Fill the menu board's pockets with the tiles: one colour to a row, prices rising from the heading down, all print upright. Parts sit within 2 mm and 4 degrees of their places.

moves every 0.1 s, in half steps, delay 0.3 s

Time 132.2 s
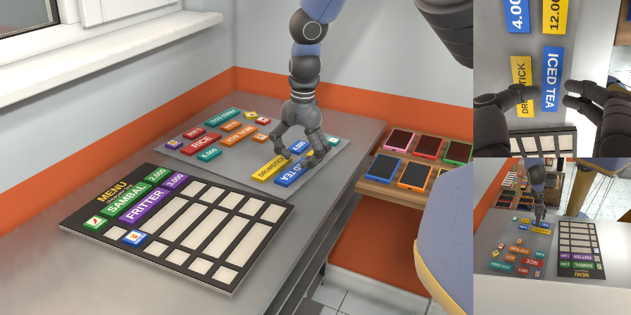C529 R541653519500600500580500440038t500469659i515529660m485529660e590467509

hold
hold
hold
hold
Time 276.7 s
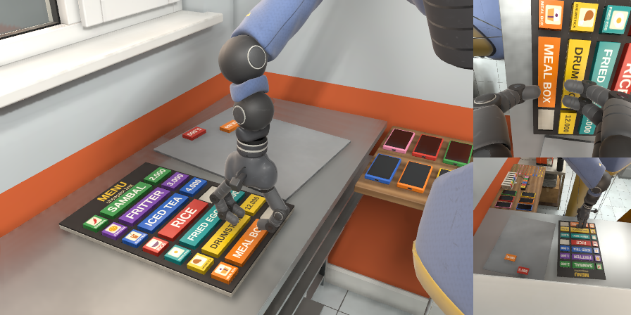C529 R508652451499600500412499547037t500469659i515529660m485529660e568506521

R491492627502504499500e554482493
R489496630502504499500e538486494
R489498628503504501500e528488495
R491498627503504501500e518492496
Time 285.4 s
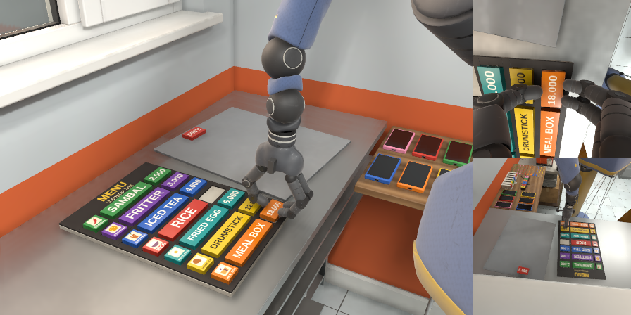C529 R523659473495600501589504454032t500472659i515527661m485527660e564477514

hold
hold
Rt500503499i500497499m500498500
R501498497t500501500i500499500m500500501
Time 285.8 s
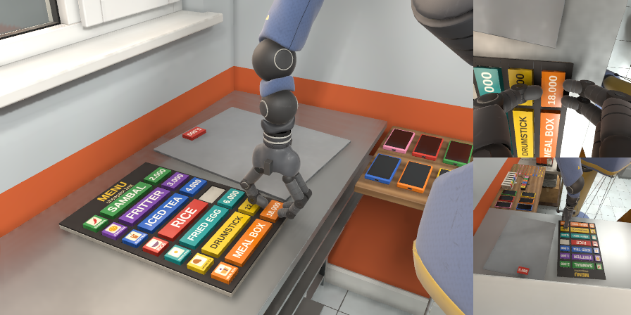C529 R523659473501600501589500454032t500472659i515527661m485527660e561479515

R501492497t500498500i500502500m500502500
R500484500t500497500i500503500m500503500
R497474505t500497500e518486496
R495466510500502500500e523480495
R487464523e523476493
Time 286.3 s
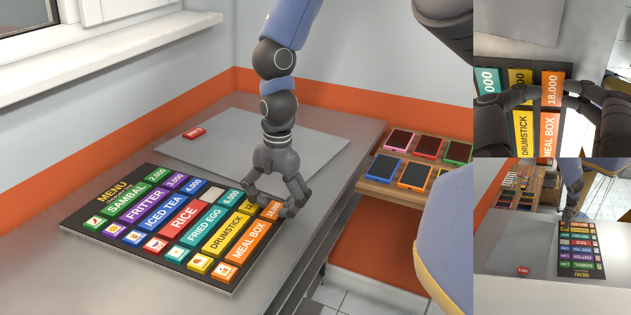C529 R523659473501600501589500454033t500472659i515527661m485528660e561479514

R478466543e523476493
R468474563500502500500
R457478581501504502500
R448482599
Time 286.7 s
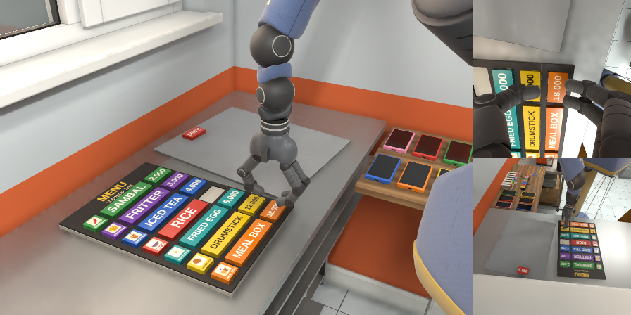C529 R521652477501600501588500453037t500469659i515530661m485530660e566474513

R444486606501502502500
R442492611501504502500e491512505
R442496611501504502500e486524509
R442496613503504503500e482528510
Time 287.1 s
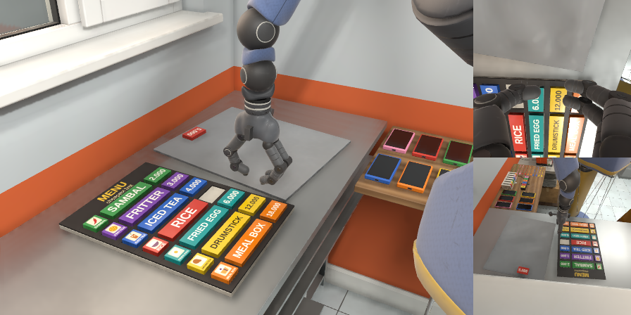C529 R511649495500600501587500451038t500469659i515530661m485530660e569470512

R442496611503504503500e474530511
R442496613503504503500e468534510
R442496611503504501500e464540512
R442496611503504501500
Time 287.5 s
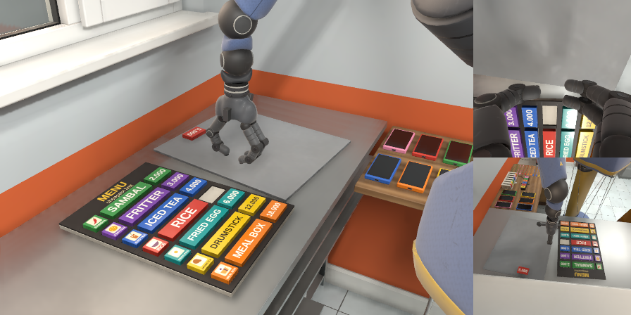C529 R499648519499600501586501449038t500469659i515530661m485530660e567472513

R440498614503504503500
R442500613503504503500
R443502611503504501500
R447506601503504501500
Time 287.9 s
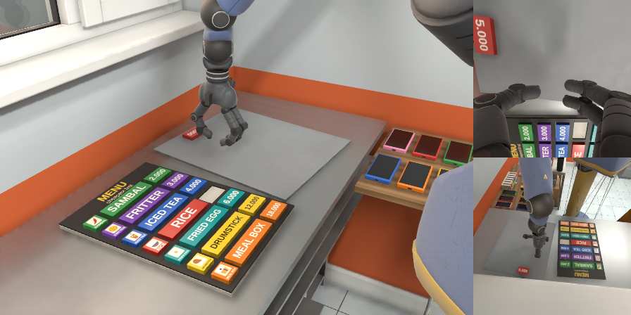C529 R486648543498600501584502446038t500469659i515530661m485530660e560479514

R454510591503504503500
R463512575e454568507
R471512560503502501500
R481512538503502501500
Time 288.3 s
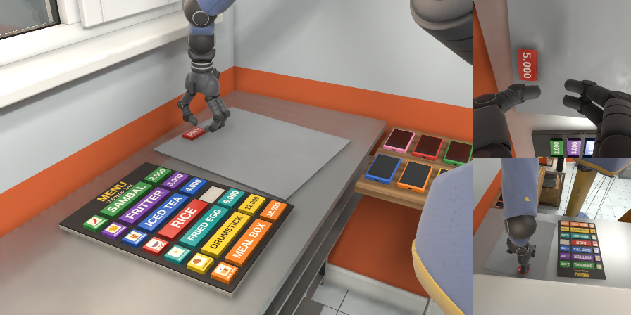C529 R474650566498600501583503444038t500469659i515530661m485530660e550489516

R490510520
R497504509
hold
hold
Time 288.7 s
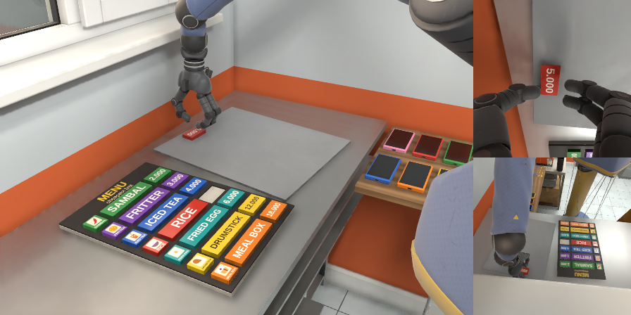C529 R468653577497600501582503443038t500469659i515530661m485530660e542498517

hold
hold
hold
R504496499
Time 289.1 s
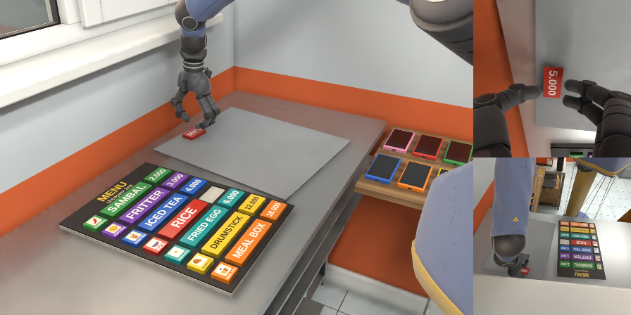C529 R467653578496600502582504443038t500469659i515530661m485530660e541500517

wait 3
R504506499
R504516499
R504524499
R504524499
R502520499
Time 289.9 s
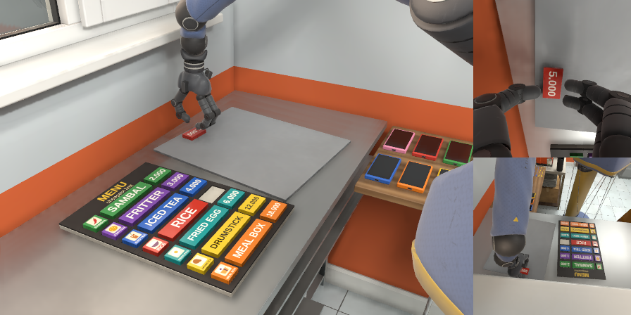C529 R468655578496600502582504443038t500469659i515530661m485530660e541500517

R502516499
hold
hold
hold
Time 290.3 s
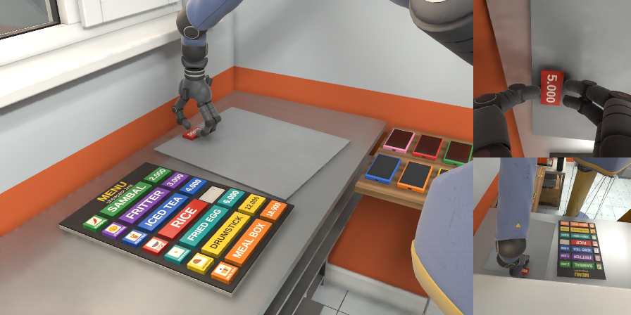C529 R468660579496600502582504443038t500469659i515530661m485530660e539503517

hold
Rt500506499i500495499m500495499
Rt500507499i500494499
Rt500501500m500495500
Rt500500499i500499500m500499500
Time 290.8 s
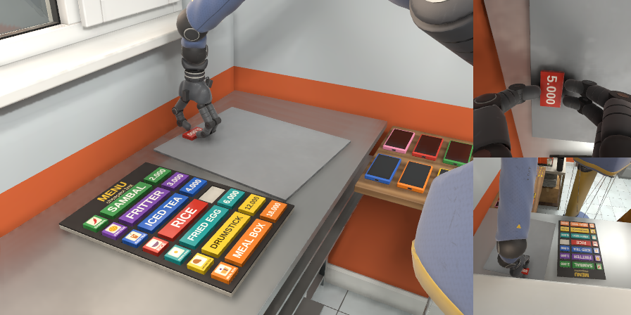C529 R468661579496600502582504443037t500470659i515530661m485530660e539504517

Rt500503498i500498499m500498499
Rt500504498
Rm500499499
R501490497t500505498i500497499m500498499
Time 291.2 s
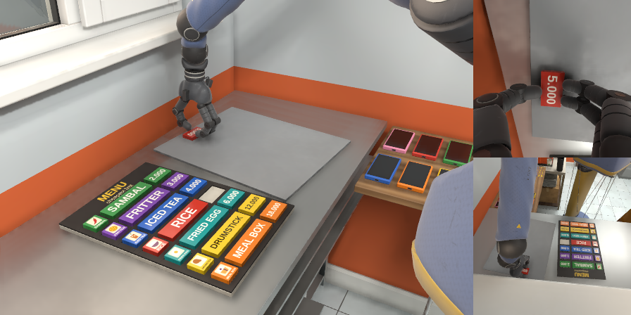C529 R468661578496600502582504443032t500471659i515526660m485526660e539504517

R501480497m500497499
R503474495500504500500t500505498
R505472490500510500500
R508472479498520501500t500506497i500495498m500496498
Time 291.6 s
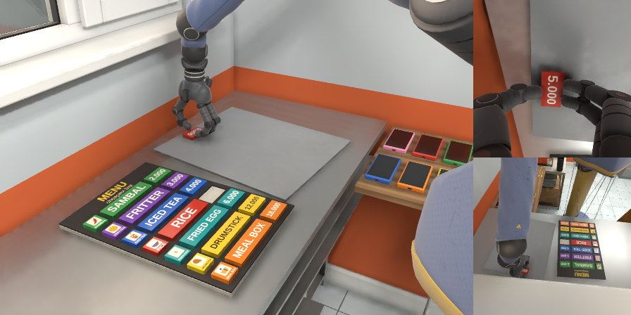C529 R468660578496600502582504443032t500472659i515527660m485527660e539504517

R510476465498532501500
R511480450496548499500
R514484439496560499500
R516486427495572497500e527504506
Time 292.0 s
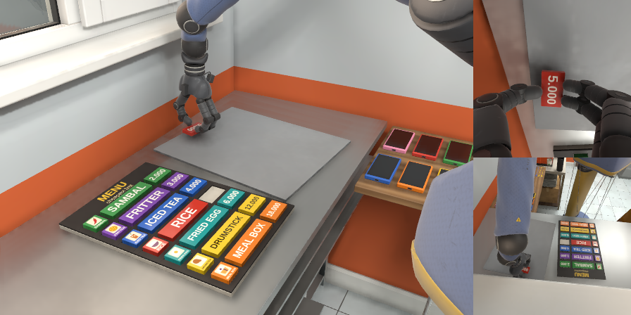C529 R469655576497600502575504434032t500472659i515527660m485527660e542500517

R518490419495580497500
R517494415495584497500
R518498414494584496500
R518498412494584496500
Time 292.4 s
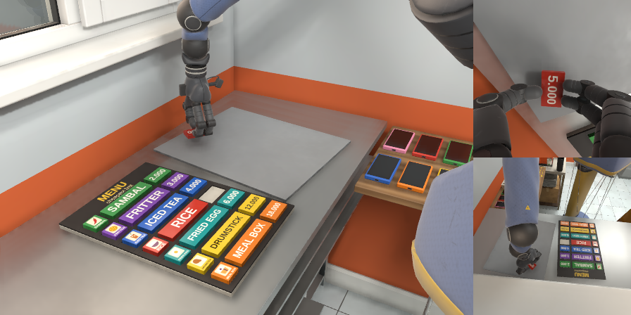C529 R471653562498600501538502407032t500472659i515527660m485527660e549496517

R517496417494584496500
R518496414496586495500e521520506
R518498414496584495500
R518498414496584495500
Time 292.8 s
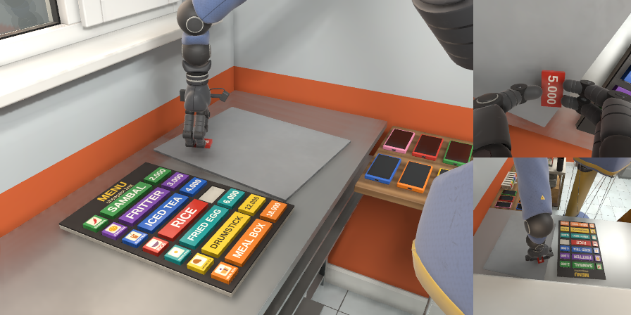C529 R475652544500600500478500403032t500472659i515527660m485527660e556495518

R519498416498584494500
R517496415498584494500
R518496412498586494500
R518498412498586492500e506522504
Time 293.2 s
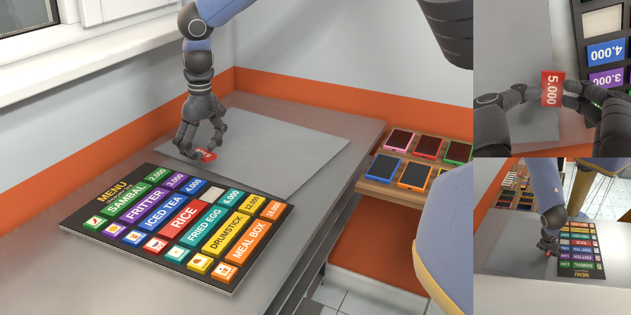C529 R478652527503600498425500433032t500472659i515527660m485527660e562497519

R518500414499584492500e501522504
R516500421499578492500e497520503
R515500428500570494500e494516502
R511498442500556494500e492514502
